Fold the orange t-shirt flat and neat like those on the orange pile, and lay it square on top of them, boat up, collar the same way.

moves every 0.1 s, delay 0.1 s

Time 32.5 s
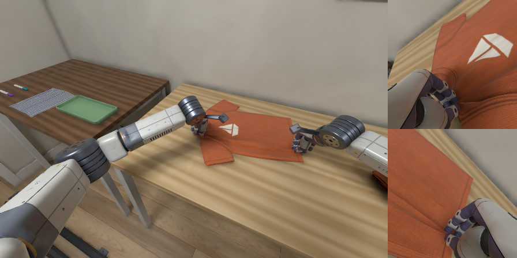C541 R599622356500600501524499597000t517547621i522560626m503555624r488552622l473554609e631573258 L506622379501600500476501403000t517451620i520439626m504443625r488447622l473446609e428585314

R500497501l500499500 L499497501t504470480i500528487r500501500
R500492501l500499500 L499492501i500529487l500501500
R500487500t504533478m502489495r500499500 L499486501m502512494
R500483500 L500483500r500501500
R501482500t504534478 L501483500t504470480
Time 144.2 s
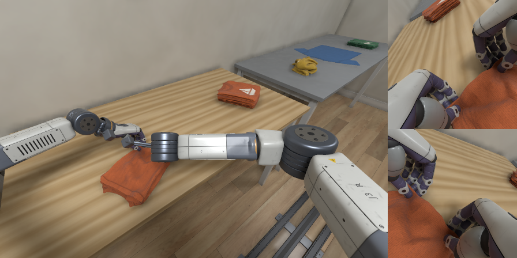C541 R470622347484599506506495600001t518544621i522562626m503559625r487554622l472556609e559569309 L443622359516598494437506423000t518454621i522438626m503441625r487446622l473445609e370568279

R500492501 L498493500
R501488501 L498489500
R501485500 L498486499499500500500
R501484499500501501500 L498484498
R500484499 L498483498
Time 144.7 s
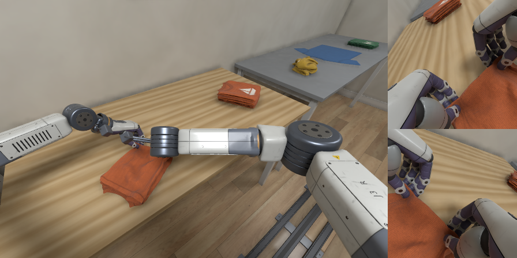C541 R470616347484599506506495600001t518544621i522562626m503559625r487553622l472556609e560565309 L442617358516598493437505423000t518454621i522438626m503441625r487446622l473445609e370566277

R500483499 L497483498
R500483498 L497483498500499500500
R500484497500501500500 L497484497
R500484497 L497484497499499500500
R499483496 L497483496
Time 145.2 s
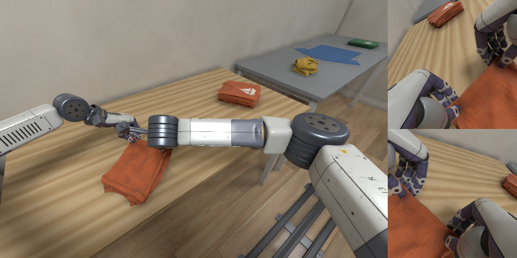C541 R470607346483598506508495600001t518545621i522562626m503559625r487553622l472556609e560561310 L441608356516598493438505422000t518454621i522438626m503441625r487446622l473445609e368564276

R499483495l500499500 L498483496i498529487
R499484495500501500500 L497484495500499500500
R499484495 L497484495t504466478
R498484493 L497484495m502513494
R498484493500501501500 L498485495500499499500r500501499
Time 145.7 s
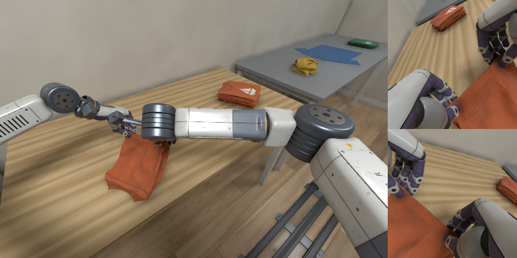C541 R470598343483598507509495599001t518545621i522562626m503559625r487553622l472555609e559556310 L440598354517598493439505421000t517453621i520437626m503441625r487446622l473445609e367561274

R498486493e498497500 L497486495
R499487493 L497486494
R499489494 L498488495499500500500m500514494
R499491495 L499491496
R499493496 L498493498
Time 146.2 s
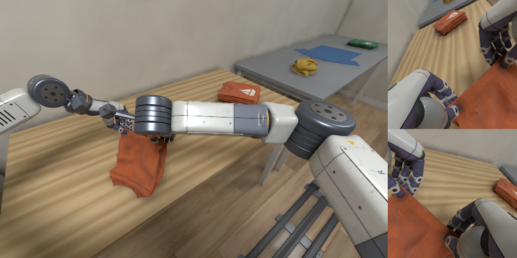C541 R469592340482598507510495599001t518545621i522562626m503559625r487553622l472555609e558554310 L439592351518598492439505421000t518453621i520437626m504441625r487447621l473445609e366559272

R499495497 L499495498t504466478r500501500
hold
hold
R500500500 L499500500t504466477l500501500
hold
R500500500500501500500
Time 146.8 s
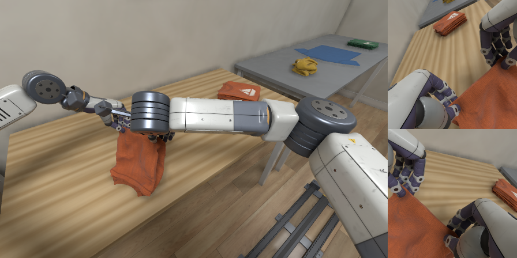C541 R468590339482598507510495599001t518545621i522562626m503559625r487553622l472555609e558553310 L439590350518598492439504421000t518453621i520437627m504441626r487447622l472446609e365559271

hold
hold
hold
R500498500 L500499500
R500496500 L500497500
R500495500 L500495500
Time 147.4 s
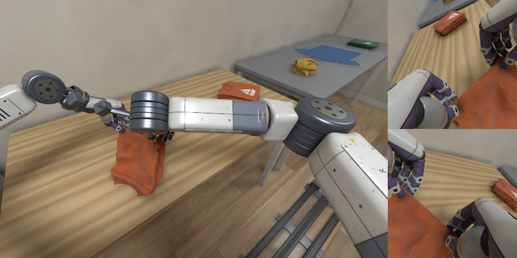C541 R468590339483598507510495599001t518545621i522562626m503559625r487553622l472555609e557553310 L439590350518598492439504421000t518453621i520437626m504441626r487447622l472446609e366559271

R501495499 L499495500
R501495499 L499494501501499500500
R500494500 L500493501
R500493500 L500492500
R500492500 L500492500
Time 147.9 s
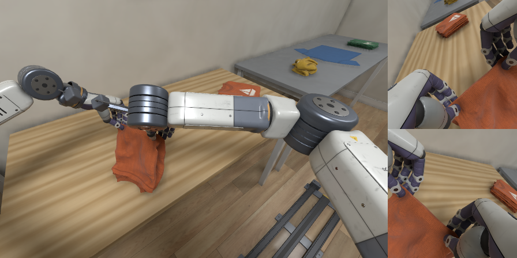C541 R468587339483598507510495599001t518545621i522562626m503559625r487553622l472555609e557551310 L439587350518598493440505420000t518453621i520437627m504441626r487447622l472446609e366558271

R500490500 L499492500500500499500
R500490499 L499491500
R500490499 L499490500
R500490500501500500500 L500489500
R500489500 L500489500
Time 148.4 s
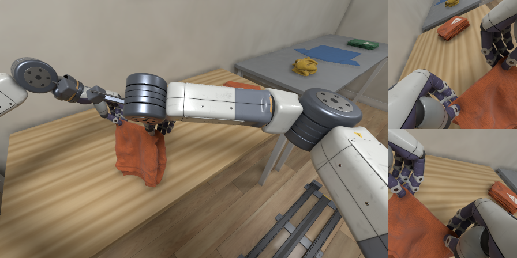C541 R468582338483598507510495599001t518545621i522562626m503559625r487553622l472555609e557549310 L438582350519598493440506420000t518453621i520437627m504441626r487447622l472446609e366558272

R500488500 L500488500500499500500
R500487500500501501500 L500487500
R501487500 L500487499501500500500
R501487500501500500500 L500487499501500499500
R500487500 L500487500
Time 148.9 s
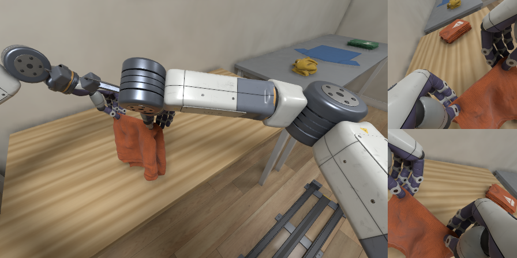C541 R468575338482598508511494599001t518545621i522562626m503559625r487553622l472555609e556545310 L439575350519598494441507420000t518453621i520437626m504441626r487447622l472446609e366556273

R500487499 L500487500
R500487499500501500500e500487498 L500487500
R501487500e499485498 L500487500501499500500
R500488500501500500500e501484497 L500488499
R500488500e501489498 L499489499
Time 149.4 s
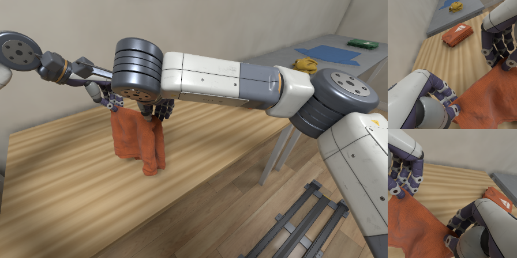C541 R468568338482598510512492599001t518545621i522562626m503559625r487553622l472555609e556537308 L439568350520598495441508419000t518453621i520437626m504441626r487447622l472446609e367555274

R501489500e500494499 L500490500500500499500
R501490501501500500500e501495499 L501490501501499499500
R502492501 L502491501
R506492503501500500500 L505491502501499499500
R510491505501499500500 L509491505501498499500
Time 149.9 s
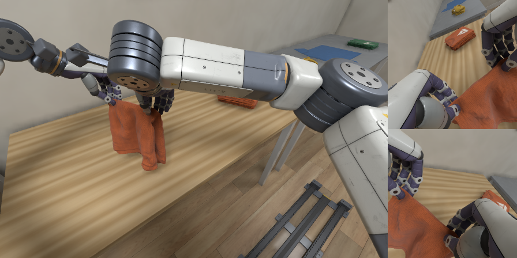C541 R469563339482598511511491599001t518545621i522562626m503559625r487553622l472555609e557534308 L440563350521598497443510419000t518453621i520437626m504441626r487447622l472446609e368554276

R513491508502498500500 L513492508501498500500
R517492510 L516492510502498500500i499530486
R521492513501499500500 L520492511502498499500
R523492514501499500500 L522492512501498499500m501514493
R525492516502498500500e513499498 L525492514501498500500e515493520
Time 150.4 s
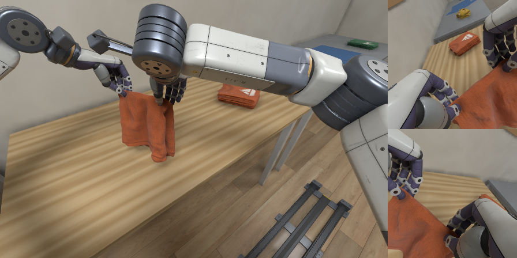C541 R478558345482597513509488599001t518545621i522562626m503559625r487553622l472555609e566534307 L449558356522597500446513417000t519453621i523437627m504441626r487447622l472446609e373553284

R528493517 L527493516502498500500
R530494518502499500500 L528493516502498499500
R530494518502499500500 L529493517502498499500
R531494519502498500500 L530493518
R532494520t503534478 L531494518501498500500
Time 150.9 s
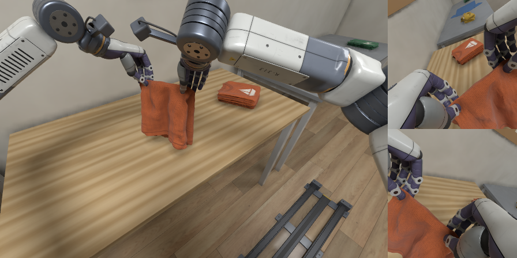C541 R494555355482597516506485599001t518545621i522562626m503559625r487553622l472555609e580535304 L464554365523597504448515416000t519453621i523437627m504441626r487447622l472446609e384549297

R533494520501499500500 L531495518502498500500
R532495519502499500500 L531495518502498499500
R531496519502499500500 L530495517502498499500
R530496519501499500500 L529496517502498499500
R529496518501498500500 L528497517502498500500e524492514
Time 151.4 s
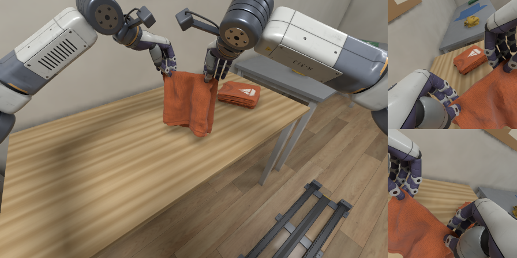C541 R511552366482597518504483598000t518545621i522562626m503559625r487553622l472555609e591537300 L481552375524597507451518414000t519453621i523437627m504441626r487447622l472446609e397547307

R528497518502498500500 L527497516501498500500e523492512
R527498516 L525497514502498499500e522493511
R526498515502499499500 L524498513502498499500
R524498515 L523498514502498499500
R524498515502499500500 L524498514502498499500
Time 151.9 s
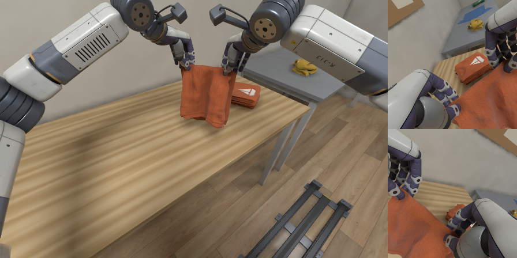C541 R526551375482596520501480598000t518545621i522562626m503559625r487553622l472555609e598539297 L495550383524596510455521413000t519453621i523437627m504441626r487447622l472446609e410543313

R524498515 L523498513
R525498515502499500500 L523498513501498500500
R525498515502498500500 L523498514502498500500
R525499515 L524498514502498499500
R525499515501499500500 L524498514502498499500
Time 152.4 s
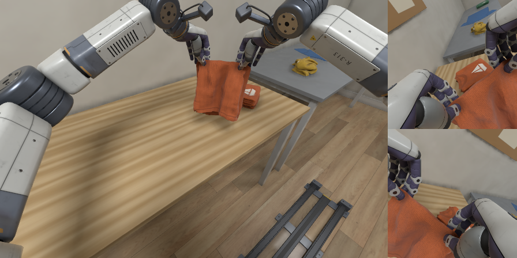C541 R537550382481596522498477597000t518545621i522562626m503559625r487553622l472555609e602541294 L506549390524596513457523413000t519452621i523437627m504441626r487447622l472446609e421542317

R524498515502499499500 L523499513502498499500
R524498514502499499500 L522499513502498499500
R523499514502499500500 L522499513501498500500
R522499514502499500500 L521499512501498500500
R521499513501499500500 L520499511502498499500
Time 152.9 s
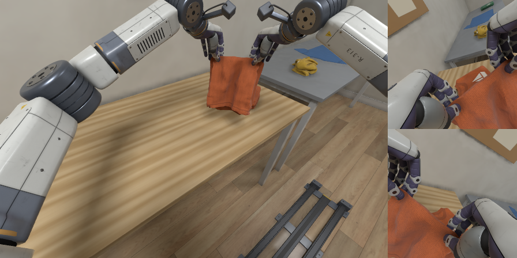C541 R550549390482595524496475597000t518545621i522562626m503559625r487553622l472555609e605542293 L519549397525596516460525412000t519452621i523437627m504441626r487447622l472446609e435540319

R519499512501499500500 L518499511502498499500
R518500511501499500500 L517499510
R517500510501499500500 L517499510501498500500
R517499510502499500500 L516499509502498500500
R515499509 L514499508
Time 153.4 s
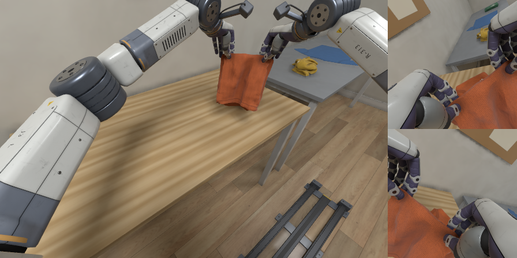C541 R560549397481595525494473596000t519545621i522562626m503559625r487553622l472555609e605543293 L529548403525595519463527411000t519452621i523437627m504441626r487447622l472446609e449538319

R514499508501499499500 L513500508501499499500
R513499508 L512500507e518493495
R512499507501500500500 L511500507501499500500e519491495
R511500506501500500500 L510499506501499500500e519493494
R511500506 L510500505501499500500e520496494
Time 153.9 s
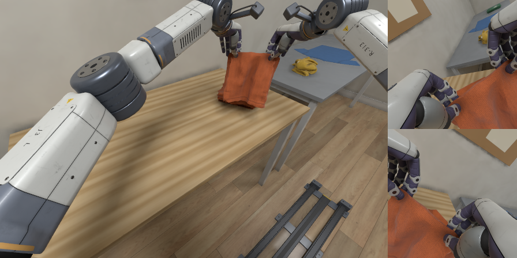C541 R567549401481594527493471596000t519545621i522562626m503559625r487553622l472555609e604544294 L536549407526594521465529411000t519452621i523437627m504441626r487447622l472446609e463535316

R509500506501499500500 L508499505501499500500e518496493
R507499504 L506499505
R506500503 L505499504
R505499503 L505500502501499500500
hold
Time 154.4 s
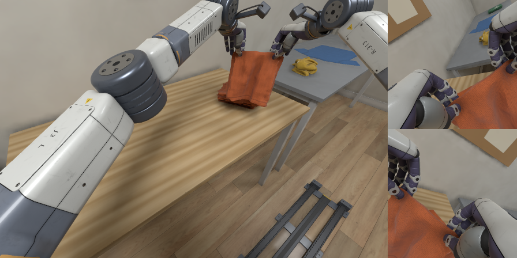C541 R571549404481594527492471595000t519545621i522562626m503559625r487553622l472555609e602543294 L540548409525594522466530411000t519452621i523437627m504441626r487447622l472446609e472533313

L500500501
R500500500
hold
hold
hold
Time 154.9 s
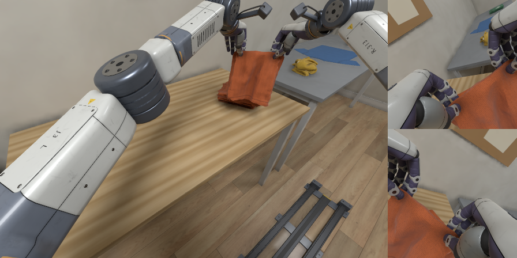C541 R571549404481594528492471595000t519545621i522562626m503559625r487553622l472555609e603543294 L540548409525594522466530411000t519452621i523437627m504441626r487447622l472446609e473533312

hold
hold
hold
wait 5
B501499501
B503496504
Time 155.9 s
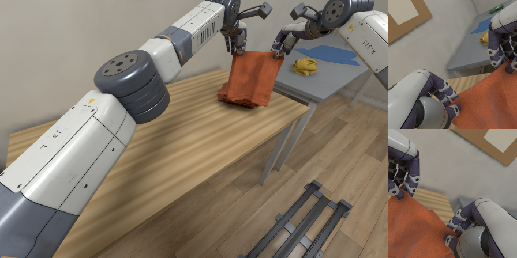C541 R572549404481594528492471595000t519545621i522562626m503559625r487553622l472555609e603543295 L540548409525594522466530411000t519452621i523437627m504441626r487447622l472446609e473533312

B506493507
B508491510
B510489513
B513486516
B515482518
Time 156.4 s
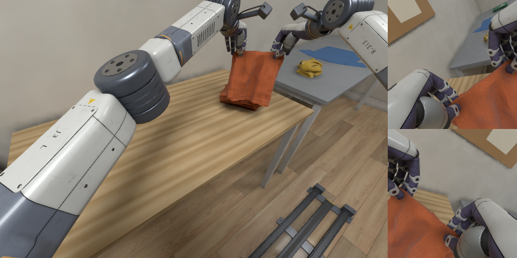C541 R572549404481594528492471595000t519545621i522562626m503559625r487553622l472555609e602543294 L540548409525594522466530411000t519452621i523437627m504441626r487447622l472446609e473533312

B517479521
B519477524
B520474526
B522470528
B524466531
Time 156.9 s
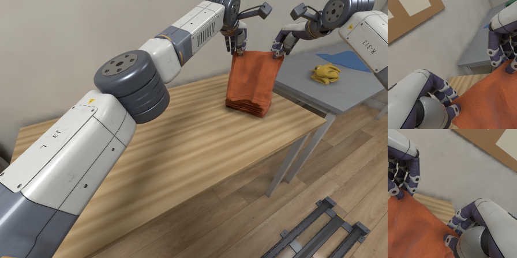C541 R572549404481594527492471595000t519545621i522562626m503559625r487553622l472555609e604543297 L540548409525594522466530411000t519452621i523437627m504441626r487447622l472446609e474533313

B525463534
L501501501 B526460536
B527456537
B527452540
B526449541
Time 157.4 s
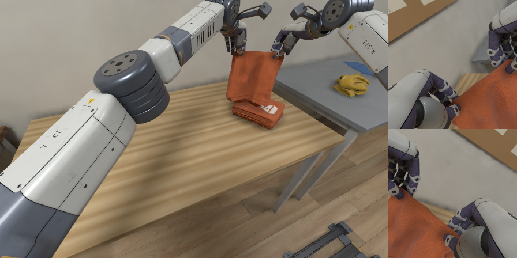C541 R572549404481594527492471595000t519545621i522562626m503558625r487553622l472555609e604543297 L540548409525594523466531411000t519452621i523437627m504441626r487447622l472446609e474533313

B527446543
B527442544
B525438546
B524436546
B523433548
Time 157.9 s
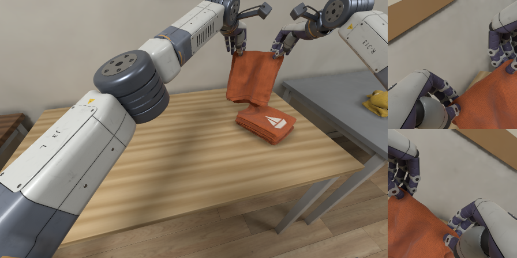C541 R572549404481594527492471595000t519545621i522562626m503558624r487553622l472555609e605543297 L540549409525594522466530411000t519452621i523437627m504441626r487447622l472446609e475533313

Rt502534478m501488495 B520431548
B518429550
B515429549
Ri497471487m502488494 B513426550
B510426549
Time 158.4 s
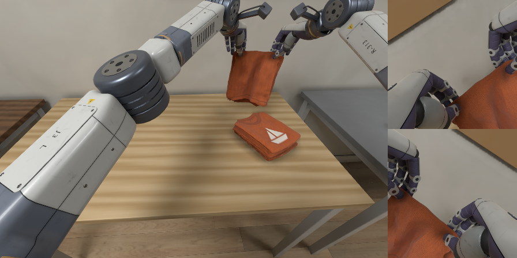C541 R572549404481594527492471595000t520545621i522562626m503558625r487553622l472555609e605543297 L540549409525594522466530411000t518452621i523437627m504440626r487447622l472446609e475533312

Rr500499500 B507427549
B505427549
Rm500487494l501499500 B502427549
B498428548
Ri496470487 B496431547
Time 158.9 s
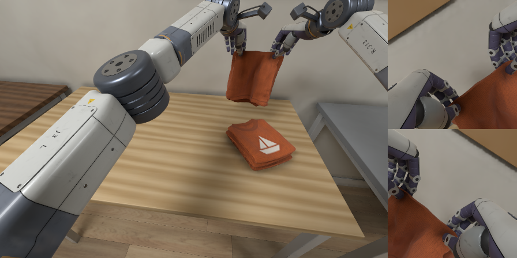C541 R571549404481594527492471595000t521545621i523562626m503557625r487552622l472554609e605543295 L540549409525594522466530411000t518452621i523437627m504440626r487447622l472446609e474533311

Rt501535478 B494431547
B491435545
Rt501535477i497469486r500499500l500499500 B490437544
Rt501535477m502488495 B489440543
B486444541
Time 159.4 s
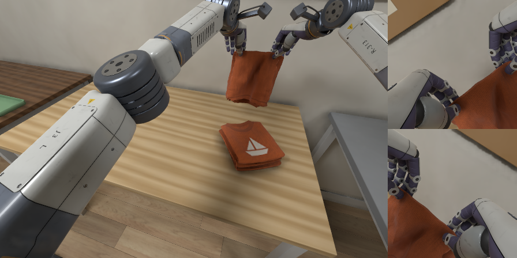C541 R571549404481594527492471595000t521546622i522562627m502556624r487552622l473553609e604543295 L540548409525594523466530411000t518452621i523437627m504440626r487447622l472446609e474533311

Rm502488494r500499500 B485447540
Rl500499500 B486451537
Rt501536476 B485454535
R500501501 B484458533
B485462531
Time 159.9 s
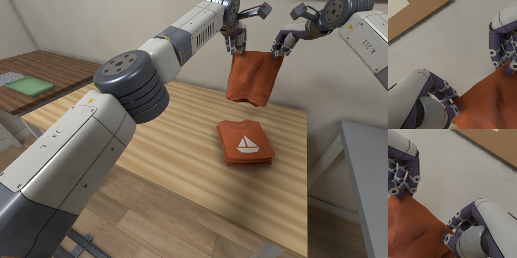C541 R571549404481594527492471595000t521546622i522562627m503555625r487551622l473552609e602543294 L540548409525594522466530411000t518452621i523437627m504440626r487447622l472446609e472533312

Ri497468485 B486466528
B486470526
B487473524
B488476521
B489480518
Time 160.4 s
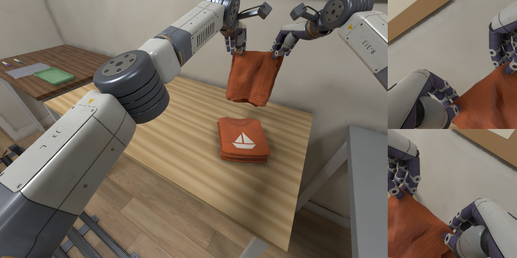C541 R571549404481594528492471595000t521546622i521562627m503555625r487550622l473552609e603543294 L540548409525594522466530411000t518452621i523437627m504440626r487447622l472446609e473533311

B491484515
B493487512
B494490510
B496493507
B498496503
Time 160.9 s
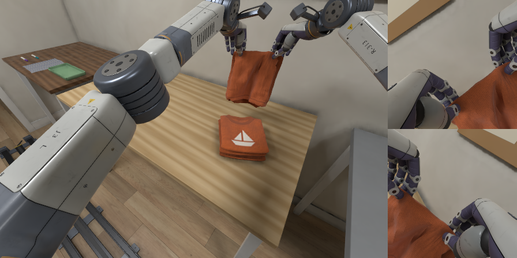C541 R571549404481594528492471595000t521546622i521562627m503555625r487550622l473552609e603543295 L540549409525594522466530411000t518452621i523437627m504440626r487447622l472446609e473533312

hold
hold
hold
R500500500 L500500500
hold
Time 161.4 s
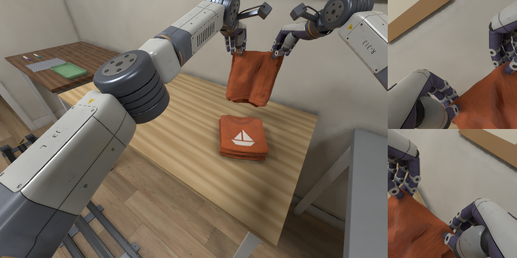C541 R571549404481594528492471595000t521546622i521562627m503555625r487550622l473552609e603543294 L540549409525594522466530411000t518452621i523437627m504440626r487447622l472446609e473533312

hold
hold
hold
hold
hold
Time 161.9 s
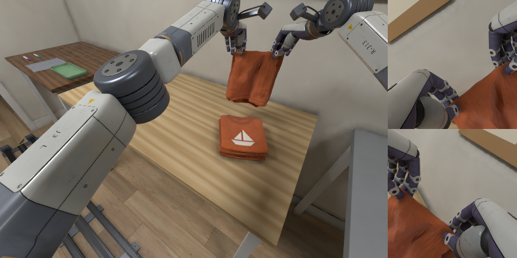C541 R571549404481594528492471595000t521546622i521562627m503555625r487550622l473552609e603543294 L540549409525594522466530411000t518452621i523437627m504440626r487447622l472446609e473533312

hold
R500501501 L499501501
R499502502501500500500 L499502502501500500500
R499503503502500499500 L500503503502500500500
R499504504502500499500 L499504503502500500500
R498505505503500500500 L499506504503500500500
R498506506503500499500 L498507505503499500500
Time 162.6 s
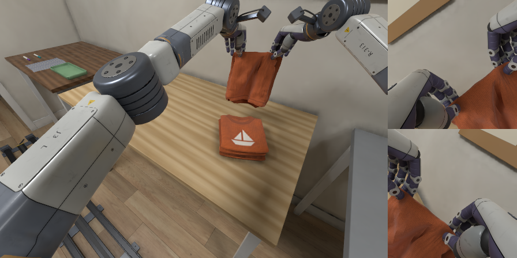C541 R571551406482594530491468594000t521546622i520562627m503555625r487550622l473552609e602545295 L540550411525593525466533412000t518452621i523437627m504440626r487447622l472446609e470535314

R498507507504500499500 L499508506504499499500
R497508507505500499500 L499508506504500499500
R497510507505500499500 L498510506504500500500
R497510506504500499500 L499510505505500500500
R498510506504500499500 L499511505505500500500
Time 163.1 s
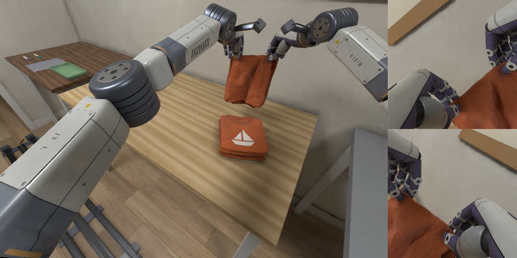C541 R569555410484591537491461592000t521547622i520562627m503555625r487550622l473552609e603549295 L539555414525591532466539414000t518452621i523437627m504440626r487447622l472446609e466539316

R498511505505500499500 L499511505504500499500
R498512505505499499500 L499511504504500499500
R499511505504499499500 L499512504504500500500
R499512505504500499500 L498513505504500500500
R498513504504500499500 L499513505504500500500
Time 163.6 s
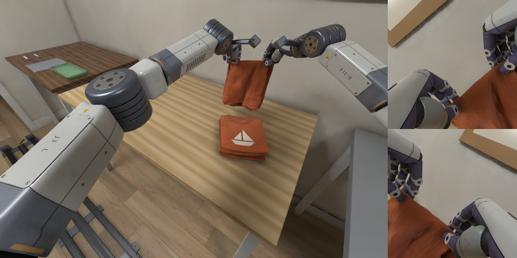C541 R569561413485588544489454588000t521547621i520562627m503555625r487550622l473552609e603553295 L538561417526588539466546418000t518452621i523437627m504440626r487447622l472446609e462544318

R499513504504500499500t501535477 L498514504504500500500
R500513503504500499500 L499513503504501500500
R500513502504499499500 L499512502504501500500
R499513500503499499500 L500512500504500500500
R499511498502500499500 L499511499503500500500
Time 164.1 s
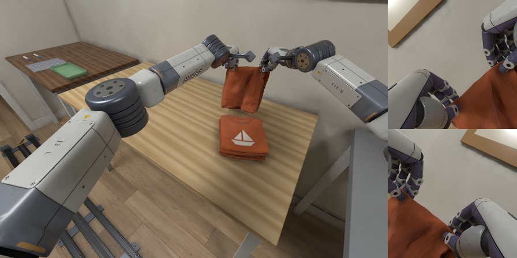C541 R568568415487585551487448584000t521547622i520563627m503555625r487550622l473552609e605558293 L538568419526585545466552422000t518452621i523437627m504440626r487447622l472446609e459549319

R499510497502500499500 L499510497502500500500e492502502
R498510496502499499500 L499510496
R498508496 L499508496501501501500
R499506496501500499500 L498507496501501501500
R499506496 L499505496
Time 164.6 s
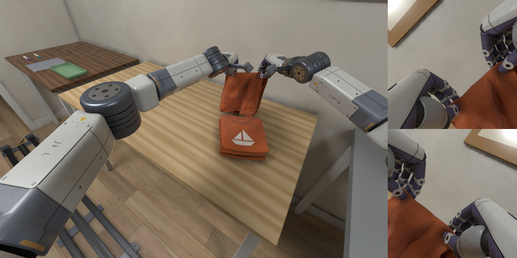C541 R568572413487584553486446583000t521547622i520563627m503555625r487550622l473552609e606561292 L537572417526584548465554424000t518452621i523437627m504440626r487447622l472446609e455550319

R499504496 L499504496501500500500
R500502497 L499503497
R500501499
hold
hold
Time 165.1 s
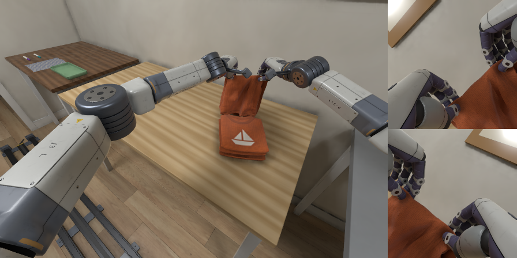C541 R567574412488584554485445582000t521547622i520563627m503555625r487550622l473552609e608562291 L537574416526583549464555425000t518452621i523437627m504440626r487447622l472446609e452551320

hold
hold
hold
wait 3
R500501498501500500500 L500501498501500500500
R500502497 L500502497
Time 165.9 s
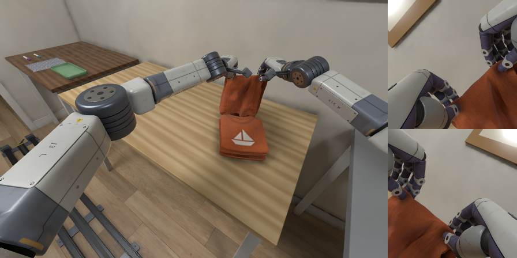C541 R567574412488583554485445582000t521547622i520563627m503555625r487550622l473552609e608562290 L537574416526583549464555425000t518452621i523437627m504440626r487447622l472446609e452551320

R500504495501499499500 L499503495501500501500
R499505494 L499504494501500501500
R499506492501500499500 L498506493501500501500
R499506491502500499500 L499507491502500501500
R499507489502499498500 L499507489502501501500
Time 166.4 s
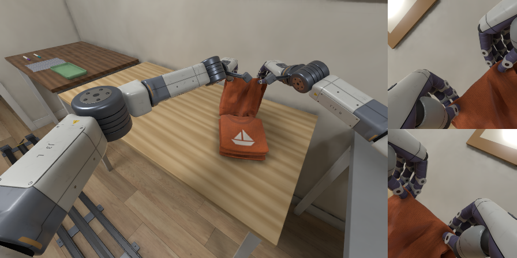C541 R567577408489582556484443581000t521547621i520563627m503555625r487550622l473552609e611565288 L536577413525583551463556426000t518452621i523437627m504440626r487447622l472446609e448553320

R499508488 L499508488502501501500
R499508487502499499500 L499508487502501501500
R499509487502499498500 L498509487502500501500
R498509487502499498500 L498508487502500501500
R498509487502500498500 L498508487503501501500
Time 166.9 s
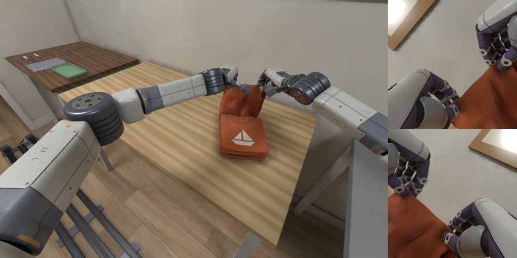C541 R566580403491581558481441579000t521547621i520563627m503555625r487550622l473552609e615568283 L536580407524581553462558428000t518452621i523437627m504440626r487447622l472446609e443557320

R498508487 L498508487503501501500e491505500
R499508487502499499500 L499509487502501501500
R499508487502499499500 L499508487502500501500
R498509486502500498500 L499509486502500501500
R498509487502500498500 L498508487502500501500
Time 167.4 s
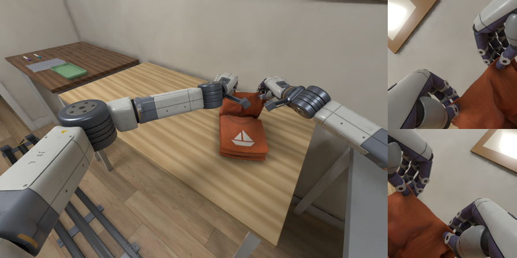C541 R566586395492579561479439576000t521547621i520563627m503555625r487550622l473552609e619574277 L535586399523579557460561432000t518452621i523437627m504440626r487447622l472446609e437562320

R498509487502500499500 L497508487503500501500
R498508486502499499500 L498508486503500501500
R499508486502499499500 L499509486502501501500
R499508487502500499500 L499508487502501500500e494505499
R498508487502500499500 L498508487502500500500
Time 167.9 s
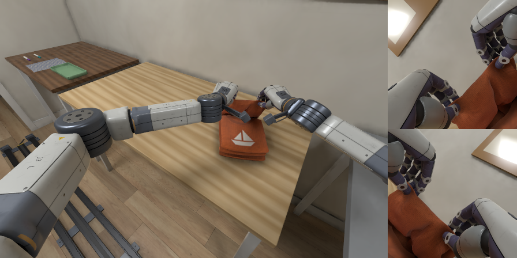C541 R565590388494576564477436573000t522547621i520563627m503555625r487550622l473552609e621579271 L534590392522576561458564435000t518452621i523437627m504440626r487448622l472446609e433567319

R497506488502500499500e502513490 L498507488502500501500
R498506490502500499500e499516491 L498506490502500501500
R499505492502500499500e497519491 L499505492502500500500
R499504493e496518492 L499504493
R499504494e496516494 L499503494501500500500
